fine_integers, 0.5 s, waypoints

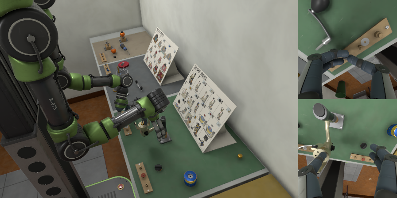R 390 -74 950, 1 1 -100, 29 -96 0, 108, tips 0 -62 146, 12 63 147, -12 63 147. L 297 207 813, 0 0 -100, -70 -71 0, 1, tips 0 8 128, 12 -6 129, -12 -15 131. Base. Camera 218 -795 1725, 18 76 -62, 95 -31 -10
39043,-7446,95007,-31035,-4544,-182,10844,0,-6249,14596,1151,6298,14675,-1152,6312,14683,29702,20688,81285,-29015,11939,13,112,0,817,12826,1151,-551,12893,-1152,-1458,13120,0,0,0

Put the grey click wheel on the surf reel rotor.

38954,-7384,94791,-30986,-5209,62,12438,0,-7828,14127,1151,6310,14675,-1152,6312,14687,29875,20701,82320,-29031,11953,25,0,0,605,12711,1152,-561,12923,-1151,-970,12867,91,23,5
